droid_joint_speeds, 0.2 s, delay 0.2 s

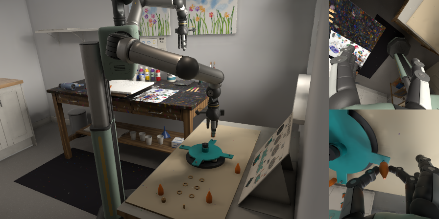R joints 75 34 -99 88 -71 -12 60, 526 -193 905, 1 2 -100, 12 99 2, 18, tips 0 -19 144, 23 78 145, 0 16 146, -23 82 144. L joints -8 134 17 114 -74 42 -140, 425 387 1311, 0 0 -100, 0 -100 0, 126, tips 0 76 145, 23 -74 147, 0 -74 147, -23 -74 147. Torso joints 878. Base. Camera 267 -1434 1491, 0 94 -33, 100 -2 -5

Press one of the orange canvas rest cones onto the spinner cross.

[-0.09, -0.05, -0.03, -0.13, 0.11, -0.03, -0.10, 0.98, 0.000, 0.000, 0.000, 0.000, 0.000, 0.000, 0.000, 0.000, 0.000, 0.000, 0.000, 0.000, 0.00, 0.00, 0.00, 0.00, 0.00, 0.00, 0.00, 0.00, 0.000, 0.000, 0.000, 0.000, 0.000, 0.000, 0.000, 0.000, 0.000, 0.000, 0.000, 0.000, 0.000, 0.000, 0.000, 0.00]
